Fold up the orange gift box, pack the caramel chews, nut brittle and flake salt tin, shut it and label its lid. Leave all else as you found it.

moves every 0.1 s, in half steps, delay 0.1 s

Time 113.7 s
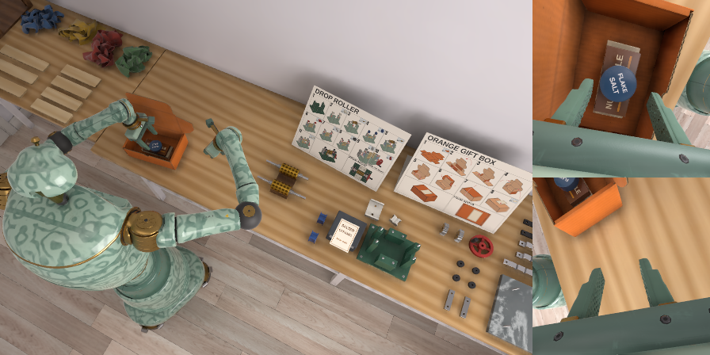C567 R439845437450581531559505580044e480801349 L372856447525597493469501405060e293826431

R494514598523496521505 L445496471498500499494
R491514599522498520500 L440510467497500501500e442516488
R489512595520498520503 L444510469499500502496
R490512583519498517500 L452510475
R491510566516500514500 L463508479
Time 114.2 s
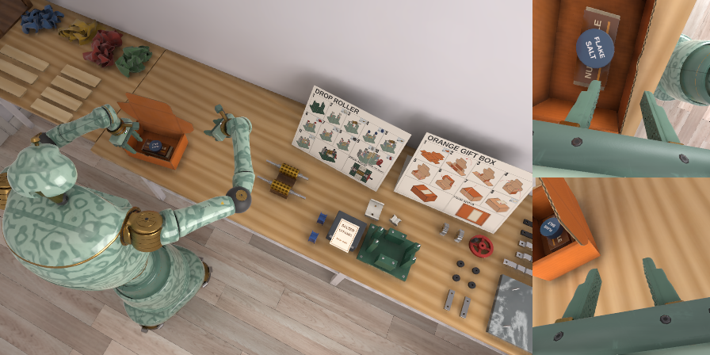C567 R437849463435563542555502583052e470811367 L358856440525597493469501405050e278828429

R494506539 L479504489
R497502512504502502500
L499500497
hold
L498500499498500499494
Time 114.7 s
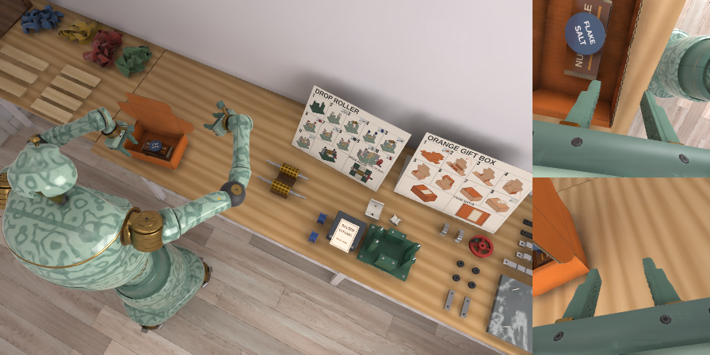C567 R436850467433559545556500583052e467813371 L355857438524597493469500405050e275829428

L498512499
L500524500500500500487
R500498500 L500534500
R496498500 L498542499500502500495
R480500500501498503500 L498538499
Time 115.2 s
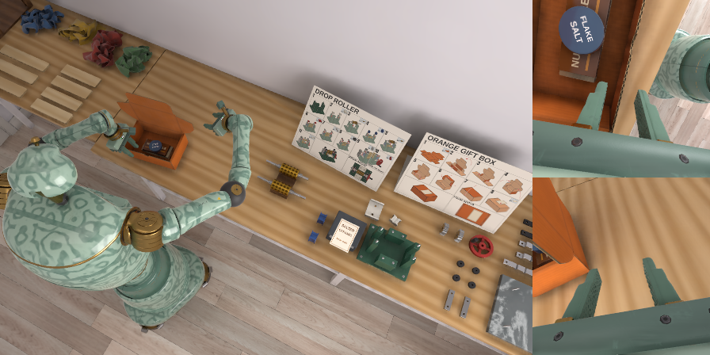C567 R435849468433559545556500583052e467813371 L355864438525597491469500405030e275833425

R461502500504496506500 L498530499502502501470e502524481
R444502504506492507500 L498516499
R436502500506490507500 L499506497500500500500
R443502480502486505500
R453500458501484503500
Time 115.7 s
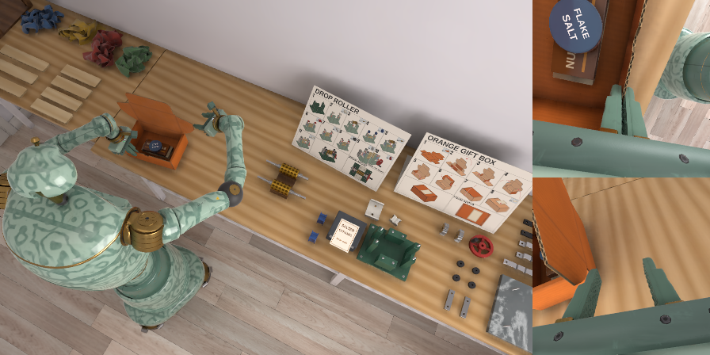C567 R421850466426554541549500587052e464817371 L355868439525597492468500405003e275836423

R454498451502482501500
R445498456500480500500e507500490
R432496475499480502500
R429494493499482502500
R432492511500488500500
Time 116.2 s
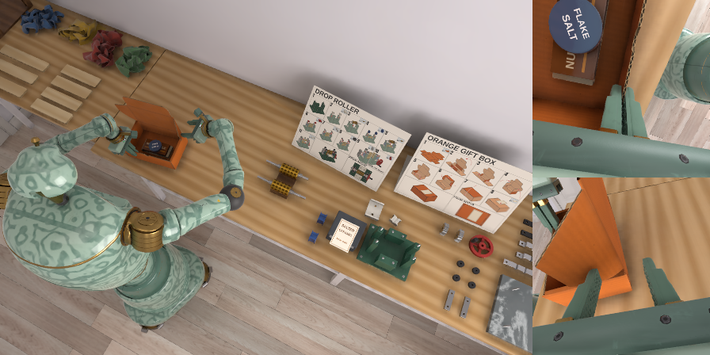C567 R407850457420553528533500594052e464818371 L355868439525597492469501405003e275836423

R441490524
R456492525
R473494521
R488496512
hold
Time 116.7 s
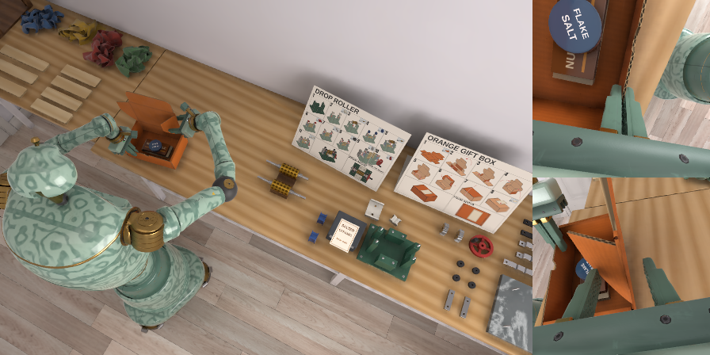C567 R397848463420553527531500595052e459818378 L355868439525597492469501405003e275836423

hold
R498500499500500500460
R498500499500500500460
R499500502500500500462
hold
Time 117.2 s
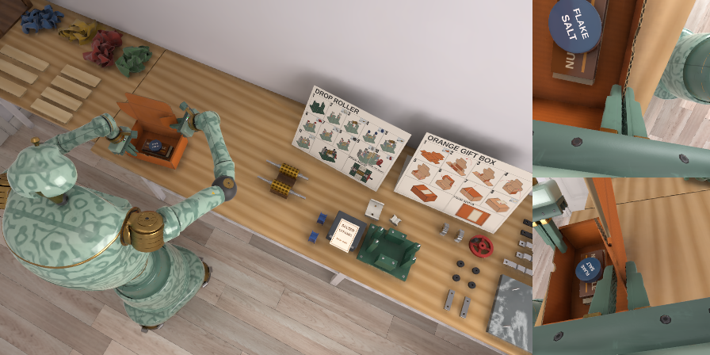C567 R397848462419553526531500595007e459818378 L355868439525597492469501405003e275836423

L499506497498500499527
R499500502500504500500
R500500500
hold
L500492500
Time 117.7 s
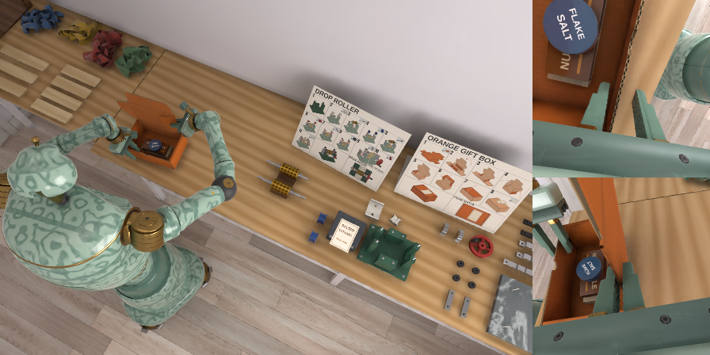C567 R397848463419553527531500595006e459818378 L355869438525596492469500405030e275836422

L492468503
L481442509500500500503
L466434529499498493500
L452438549496494483503
L442452562495490476500e439490484
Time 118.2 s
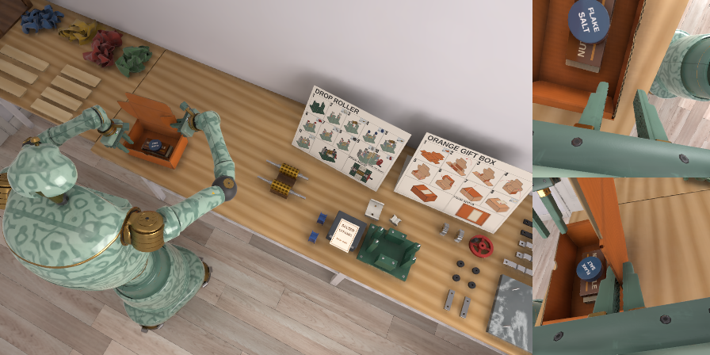C567 R397848463419553527531500595006e459818378 L348855445531595492471501404036e267828426

L436464570494490473504e441500474
L435470574495490472500e448500475
L436470577495488472503e457498479
L438470577495488472500e472496485
L444470582495488472504e485496494
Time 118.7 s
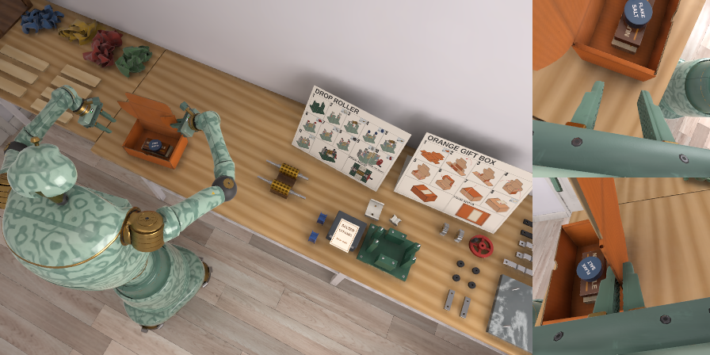C567 R397848463419553527531500595006e459819378 L332847463553584491480502402043e256828421

L463474589495488472500e509496508
L483480598495488472503e535496524
L510486601494488473500
L532492597495490476500
L550494581496492479500
